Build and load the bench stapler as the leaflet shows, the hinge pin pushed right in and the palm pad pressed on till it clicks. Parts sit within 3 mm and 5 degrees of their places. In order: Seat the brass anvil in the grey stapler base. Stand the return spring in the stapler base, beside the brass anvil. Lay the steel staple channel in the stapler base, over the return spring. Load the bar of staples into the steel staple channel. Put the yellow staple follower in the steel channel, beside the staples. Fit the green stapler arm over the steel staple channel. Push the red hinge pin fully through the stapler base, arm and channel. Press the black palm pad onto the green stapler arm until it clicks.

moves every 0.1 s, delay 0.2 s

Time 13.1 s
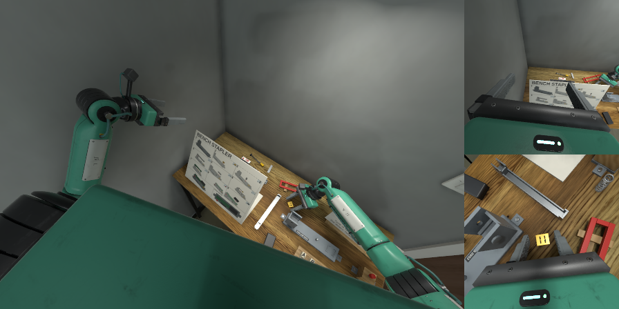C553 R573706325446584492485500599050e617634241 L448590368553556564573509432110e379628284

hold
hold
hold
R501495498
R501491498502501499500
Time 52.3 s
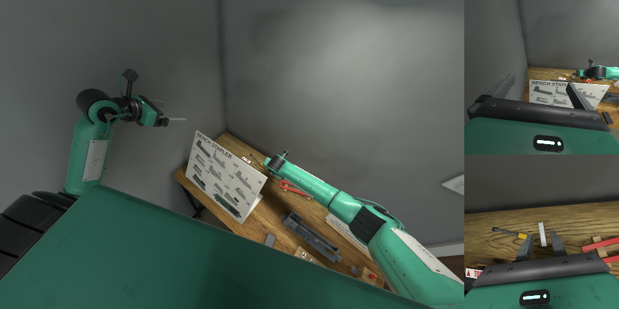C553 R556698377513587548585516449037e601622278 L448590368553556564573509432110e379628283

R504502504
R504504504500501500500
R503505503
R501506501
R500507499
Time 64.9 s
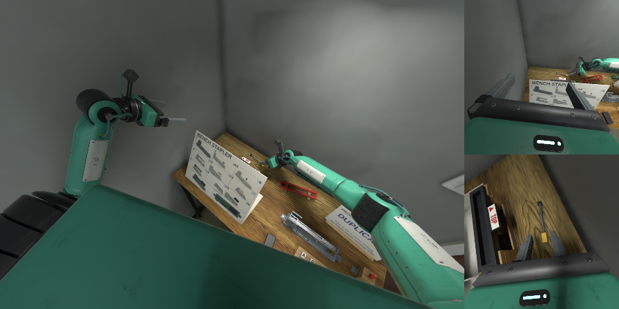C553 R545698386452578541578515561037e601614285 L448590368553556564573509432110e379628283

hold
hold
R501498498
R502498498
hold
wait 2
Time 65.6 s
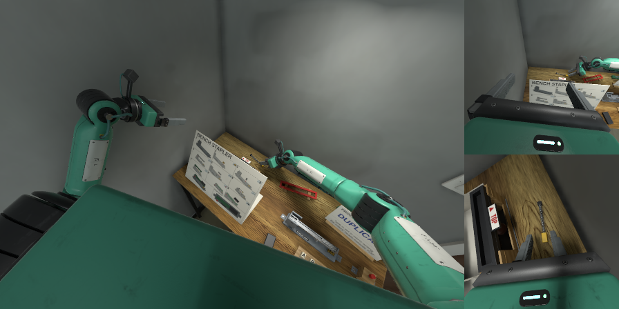C553 R545697386453578541578515561037e602614285 L448590368553556564573509432110e379628283

R499502499
R499507501
R498512502
R498514502
R498511501500500500500
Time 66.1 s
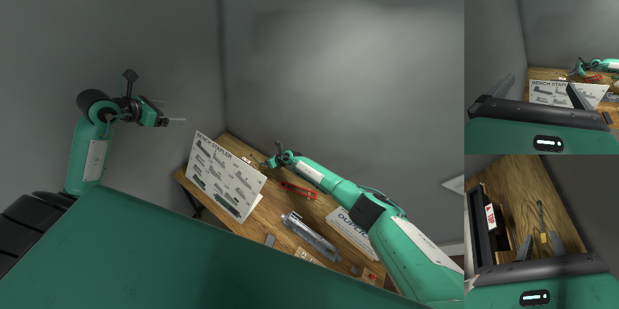C553 R545700387452578541578515561037e600615285 L448590368553556564573509432110e379628283

R499507499
R500503498
hold
hold
hold
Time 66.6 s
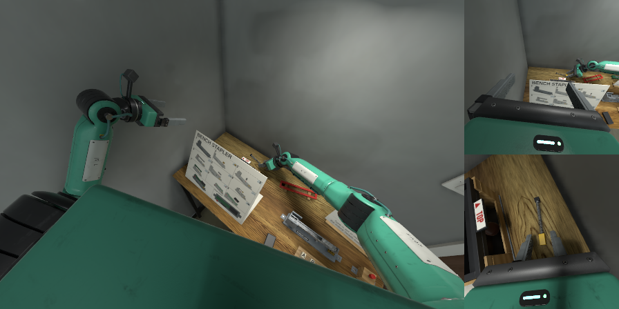C553 R544705388452578541578516561037e594618286 L448590368553556564573509432110e379628283

R500498499500500500463
hold
hold
R501499498
hold
hold
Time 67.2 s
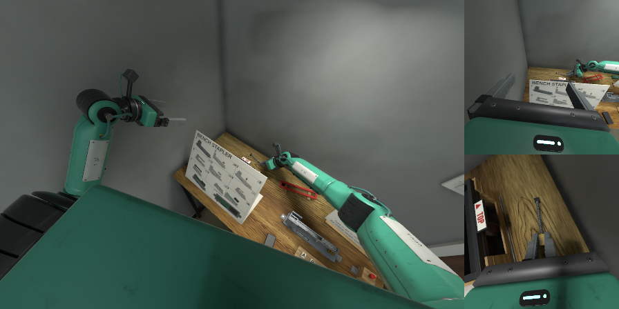C553 R544705388452578541578516561011e594618286 L448590368553556564573509432110e379628283

R501496498
R502491496
R505482492500498500500
R508475485500497500500
R514471476499496500500
R519471467499495500500
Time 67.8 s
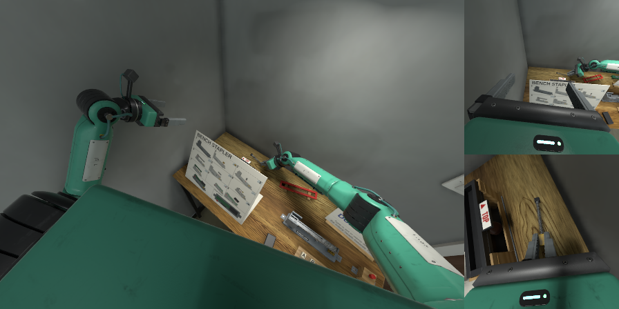C553 R545701386452578540577515562011e599616285 L448590368553556564573509432110e380628283

R524476461500495501500
R526481457500496501500
R526486456500496500500
R526489457500496500500
R525491457500496500500
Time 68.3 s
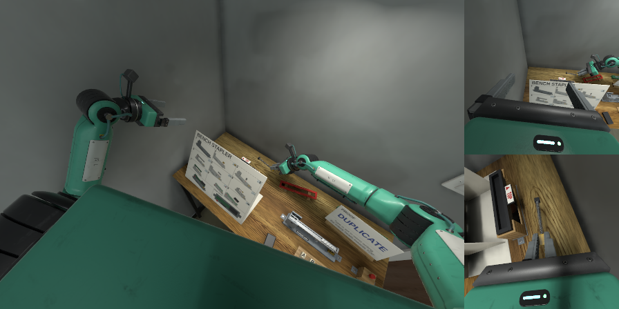C553 R556688369450578536573516567011e623609272 L448590368553556564573509432110e379628283

R524492457500497500500
R524492456501497499500
R524491454501497499500e526484464
R522491453501497499500e524483463
R521492452502498499500e522483461
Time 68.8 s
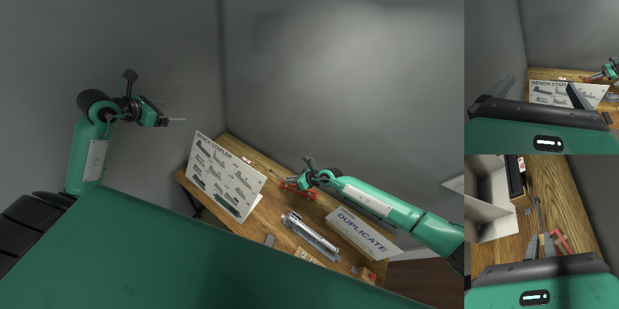C553 R570683344449579534568514572011e643601249 L448590368553556564573509432110e379628283

R519492451502498499500
R518492450502498499500
R517492450502498498500
R516494450502498498500
R516496451502499498500
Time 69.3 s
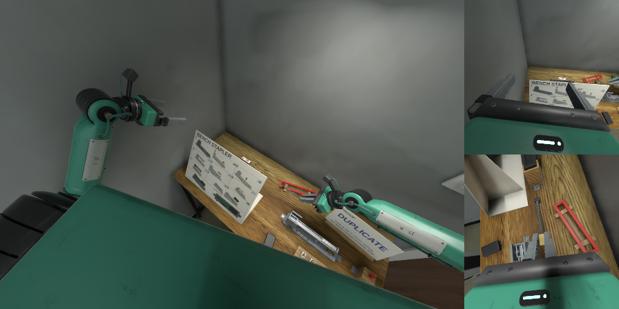C553 R581678320449579535566510574011e652592230 L448590368553556564573509432110e379628284

R516501452502499498500
R514507456503499498500
R512514462503499498500
R509518473502500498500
R506519483501500499500
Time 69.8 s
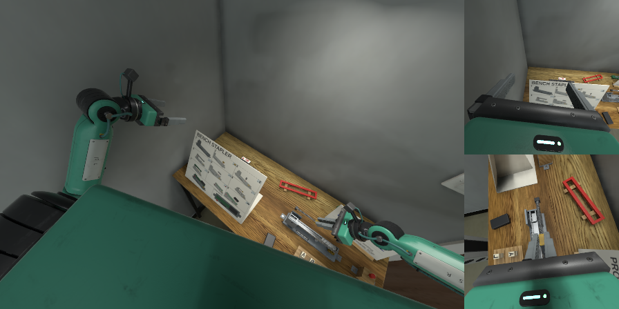C553 R590678294452579538565503576011e656581209 L448590369553556564573509432110e379628284

R503514491
R501508497
R499504499
R499501499
hold
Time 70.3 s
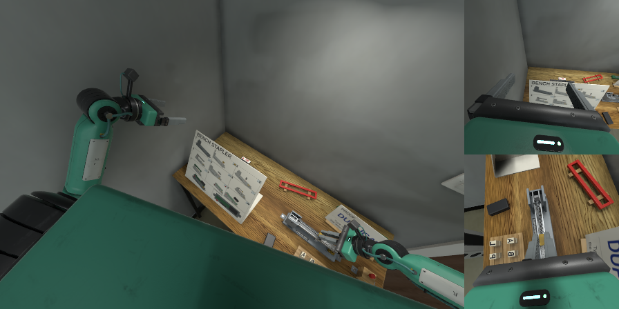C553 R593686286453579539564501576011e656581205 L448590369553556564573509432110e379628284

hold
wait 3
R498499500
hold
hold
hold
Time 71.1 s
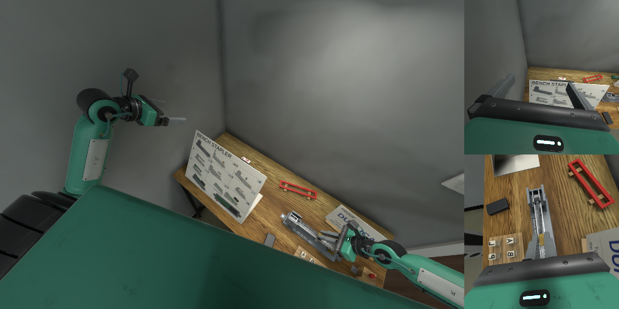C553 R592687286453579539564501577011e656582206 L448590369553556564573509432110e379628284

R498501498501500502500
R497502498502499505500
R498503499502500505500e499503503
R500504500501500503500
R501504498
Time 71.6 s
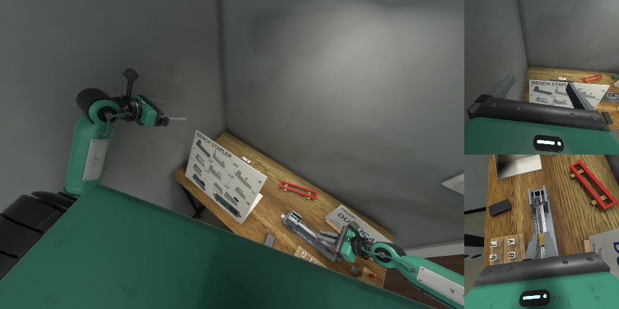C553 R592688286449576540564503577011e655582206 L448590369553556564573509432110e379628284

R502502497
R502500497
R501500498
R500501499
R499502500
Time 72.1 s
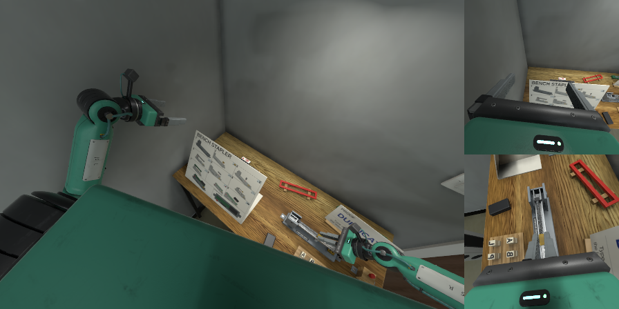C553 R593690285448575540564503577011e655583206 L448590369553556564573509432110e379628284

R499503499
R499504499
R499503499499500499500
R499502499498500497500
R499500500498500497500e503494512
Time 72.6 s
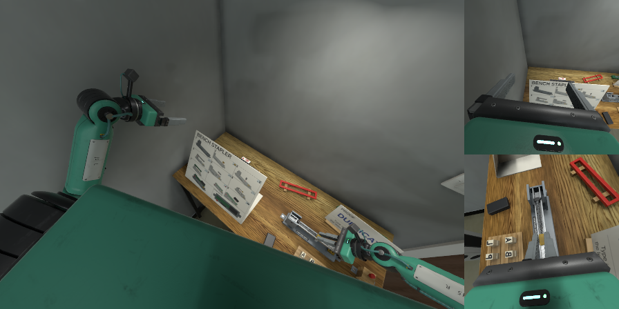C553 R593691285448575540564503577011e655585206 L448590369553556564573509432110e379628284

R499500500498500498500e502496509
hold
hold
hold
hold
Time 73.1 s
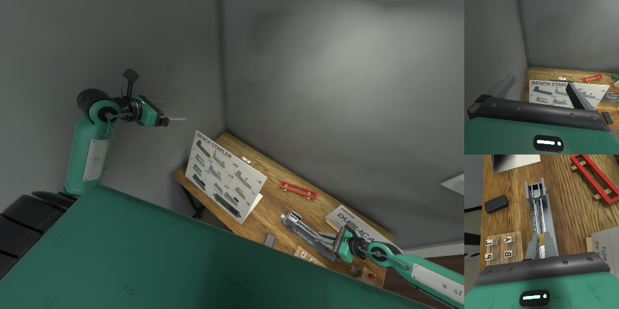C553 R592692285450578538564504577011e655583209 L448590369553556564573509432110e379628284

R500499499500500500513
hold
hold
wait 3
R500494500501501499532
R501488501
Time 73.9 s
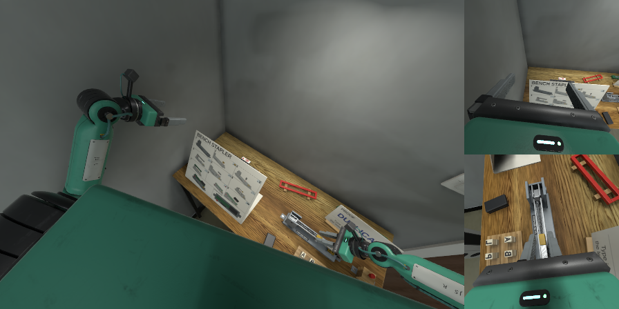C553 R593692285450578538564504577024e655583209 L448590369553556564573509432110e379628284

R506478503502501498500
R513468506503502497500
R521463510504503496500
R527463513504504495500
R533466516504504495500
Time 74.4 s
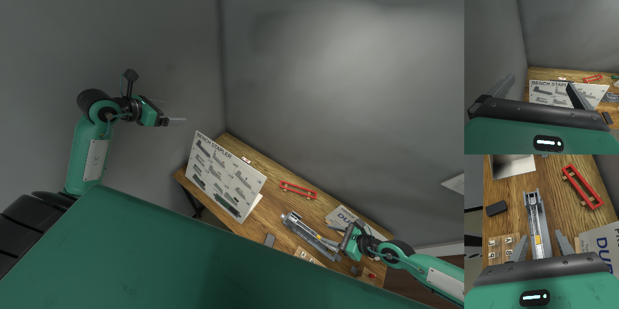C553 R597681288455579542566498575056e657577206 L448590369553556564573509432110e379628284

R537470517504504496500
R540476518503503497500
R543481519502502497500
R544489517501502497500
R544496517500502498500
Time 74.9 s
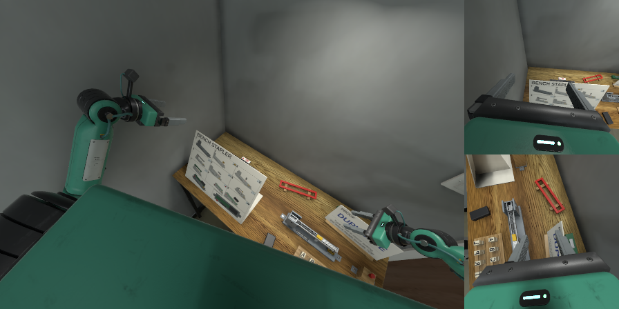C553 R619665298464579550571488570056e657566198 L448590369553556564573509432110e379628284

R542506515499501499500
R537515512
R531522509498500499500
R523527506497500500500
R515532503497499501500
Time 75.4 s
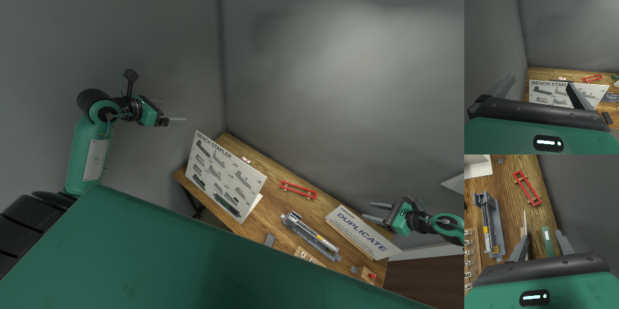C553 R639668306466580549571488569056e658569202 L448590369553556564573509432110e379628284

R509534501496499501500e498519522
R505534500496499501500
R502532500496498501500
R500529498496498501500
R499523498496498501500
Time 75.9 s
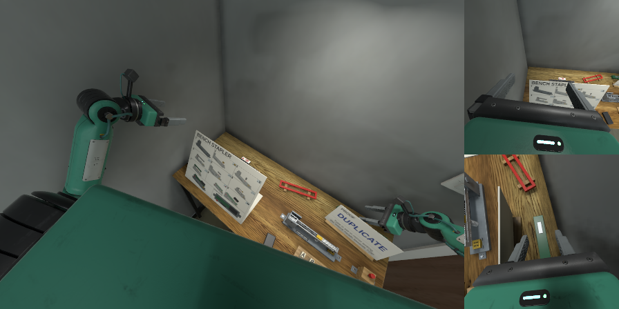C553 R646686307463582543570494571056e656580212 L448590368553556564573509432110e379628284

R499517498497499501500
R500509499
R500504499499500500500
hold
hold
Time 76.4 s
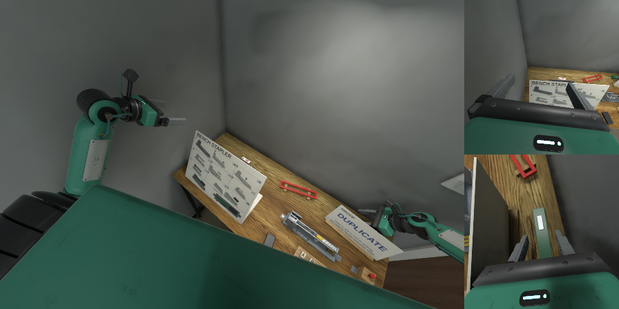C553 R646696307460584538568499573056e654587218 L448590368553556564573509432110e379628284

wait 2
R497502501
R496506502
R495510503
R496513503
R497514502
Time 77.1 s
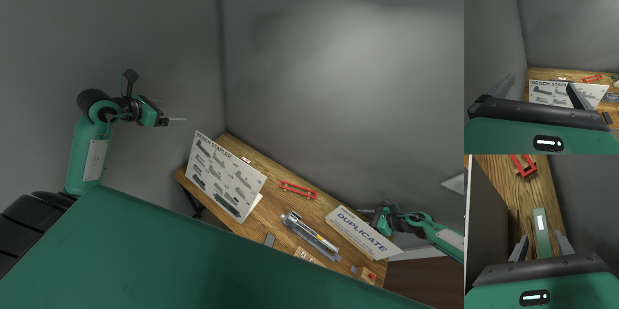C553 R646698307460584537568500573056e654589219 L448590368553556564573509432110e379628284

R499514500
R499510499
R499506499
R499503500
R500500499
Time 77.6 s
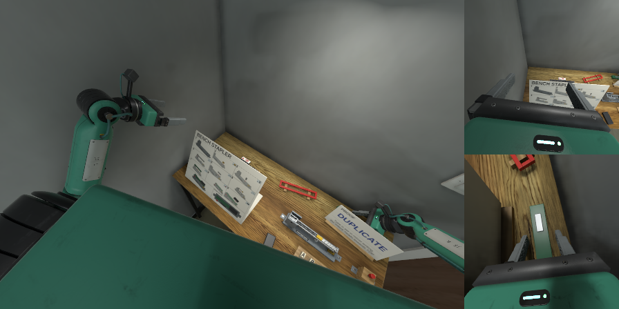C553 R645705308460584537568500573056e651594222 L448590368553556564573509432110e379628284

hold
hold
R499499500500500500460
R499499500500500500460
R500499499500500500460
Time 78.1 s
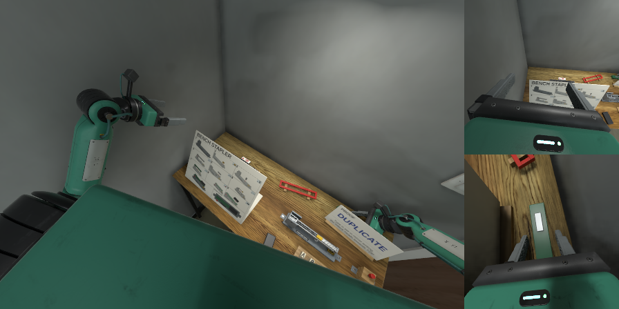C553 R645706308460584537568500573053e651595223 L448590368553556564573509432110e379628284

R500499499501500500490
R500499499501500500490
R499499499500500500490
hold
hold
hold
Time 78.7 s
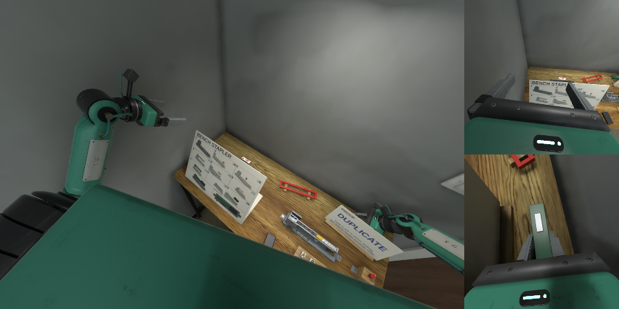C553 R644706308460584537568500573031e651595223 L448590368553556564573509432110e379628284

hold
R500496499
R500491499
R500484500501499499500
R499477500
R498472499501499498500
R497469500502497496500
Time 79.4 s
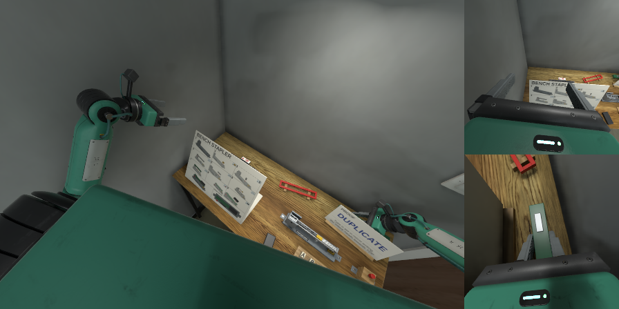C553 R645700308461584538568499574031e653591220 L448590368553556564573509432110e379628284

R495468502503496494500e508476493
R493466504504495492500
R488468506504493489500
R484471509504491487500
R481474511504490486500
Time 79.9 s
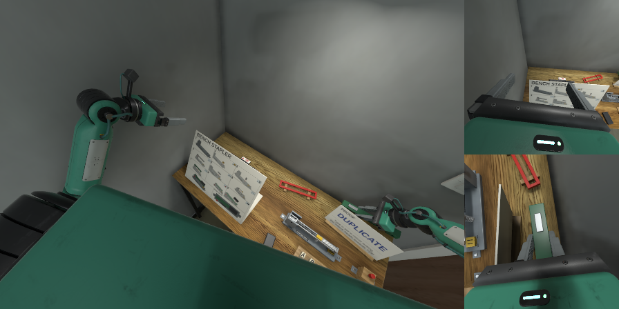C553 R642685310467586540562488578031e656580216 L448590368553556564573509432110e379628284

R480478511503490486500
R480481511502489485500
R481483510501489485500
R483484509500489485500
R483484508499489485500
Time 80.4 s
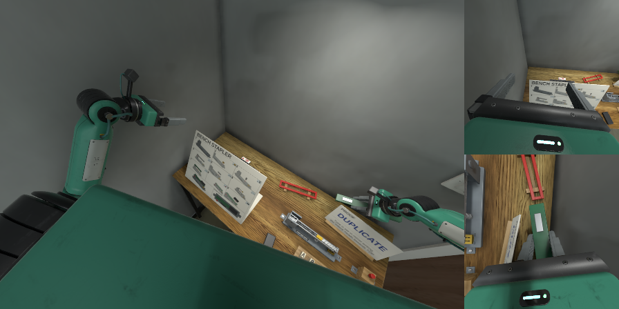C553 R631673317485591539537468587031e658573218 L448590368553556564573509432110e379628284

R483485507498489485500
R483487506497489485500
R483489503495489486500
R483490500494489487500
R483492495493488487500
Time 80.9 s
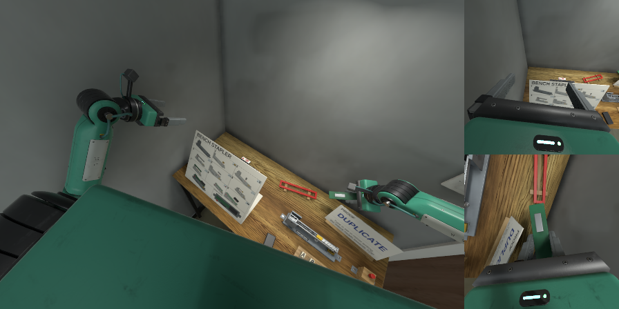C553 R623666320502594535511466593031e658574224 L448590368553556564573509432110e379628284

R484495491492488488500e497499521
R485499487490488489500e497499521
R487501485490489489500e496501520
R489502483489489490500
R491502483489488491500
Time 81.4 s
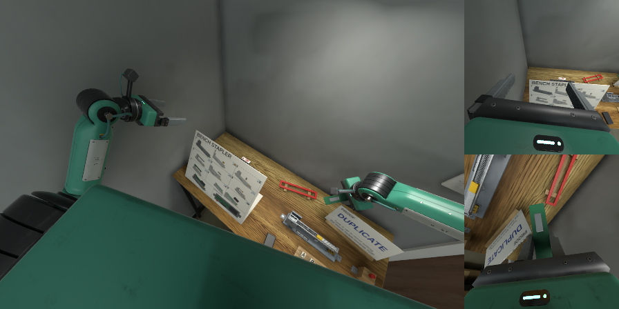C553 R615664316517596522483481597031e656574234 L448590368553556564573509432110e379628284

R492503483488488492500
R491503483487488493500
R492504483487489494500
R492503484487489495500
R492503485487488496500
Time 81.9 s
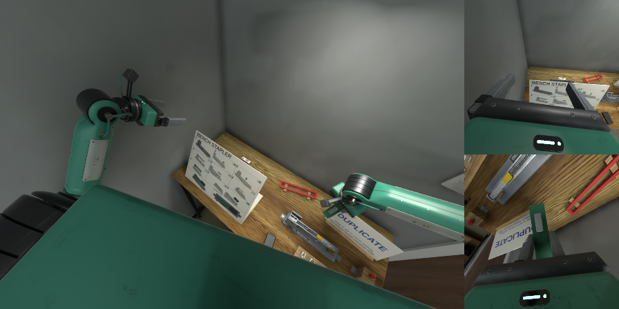C553 R610667307529596504459509591031e654575245 L448590368553556564573509432110e379628284

R493502486487488496500
R494502485487488497500
R494502486487488498500
R493502487486487499500
R494502487486487499500
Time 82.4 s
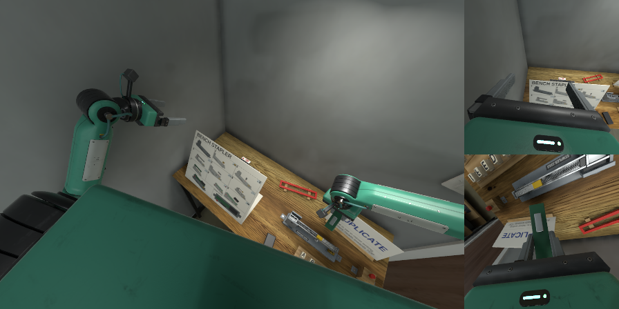C553 R607668300536593489442531575031e651576251 L448590368553556564573509432110e379628284

R494502488487487500500
R494502488488487500500
R495501488488487501500
R495502489488487502500
R495502490488486502500
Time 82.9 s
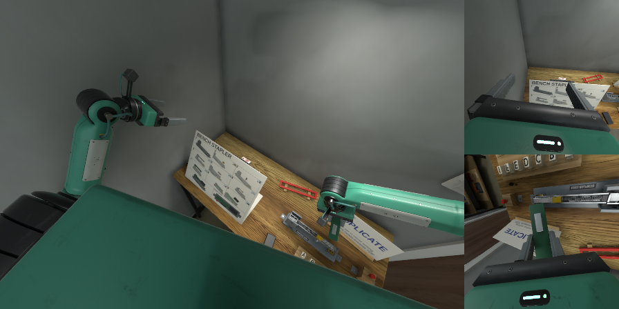C553 R604670293541588474425548545031e647577259 L448590368553556564573509432110e379628283

R495502490488486502500
R495502490488486503500
R496502491489486504500e494499511
R496503492490486504500
R496503492490486504500
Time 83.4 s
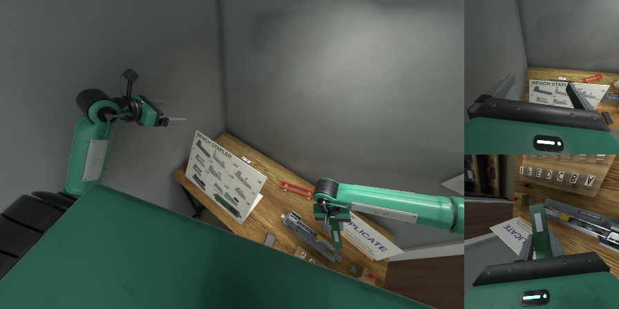C553 R601672288544583466415551515031e645578263 L448590368553556564573509432110e379628283

R496503492490486505500
R496503493490486506500
R497504494491486506500
R498505494491485506500
R498505495492485506500
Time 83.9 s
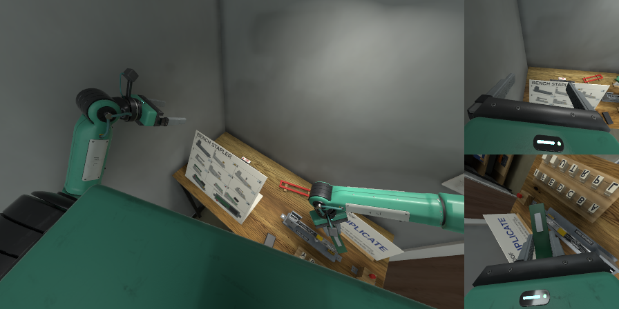C553 R599674284546581462411540479031e642578268 L448590368553556564573509432110e379628284

R497505496492485507500
R497505496492485508500
R498505497493485508500
R498505497493485508500
R498505497493485508500
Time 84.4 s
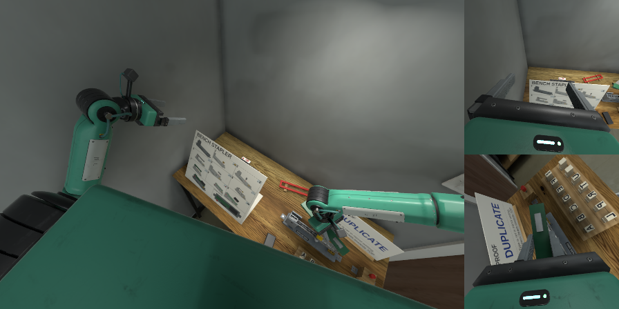C553 R598677283546581462416525451031e641579270 L448590368553556564573509432110e379628284

R499506497494486508500
R498506498495486509500
R499507498495488507500
R499508498496491505500
R499508498498495503500
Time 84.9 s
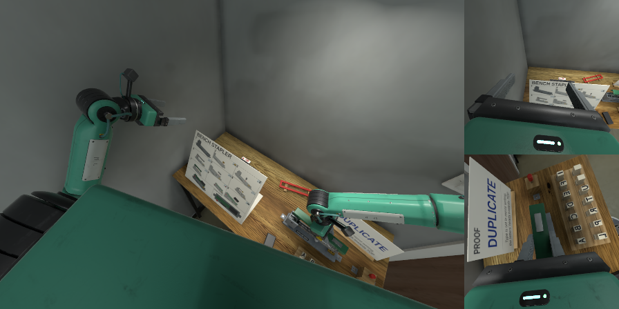C553 R597682282543583465432504427031e640579270 L448590368553556564573509432110e379628284

R499506499
R500503499500500501500
R500500499
hold
hold
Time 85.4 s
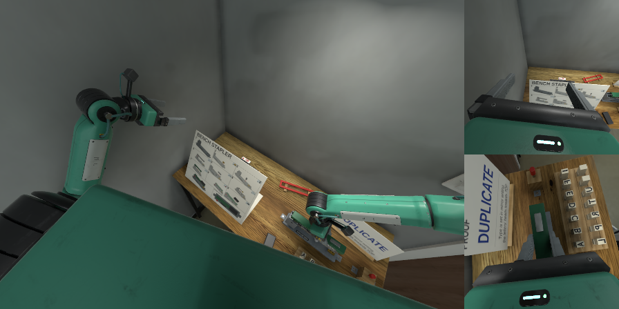C553 R597685281542584465436500424031e640580271 L448590368553556564573509432110e379628284

hold
R500499499
R501500498500500499500
R501501498
R501501498500500499500
R501502498499501499500
R500502499
R500501500500500499500
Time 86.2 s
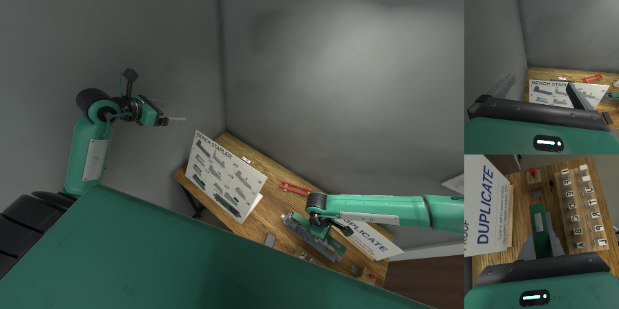C553 R598686281543583464435500424031e639581271 L448590368553556564573509432110e379628284

hold
hold
R499499497
R498499497
R499499498
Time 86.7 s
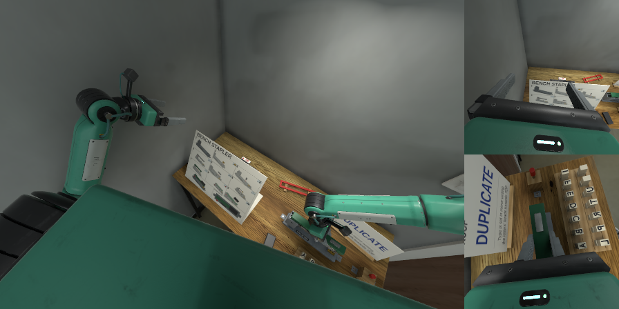C553 R598686281544582463435501424031e639581272 L448590368553556564573509432110e379628284

R500499499
R500500500499499500500
R500501500
R500502499499500499500
R500502499498500498500
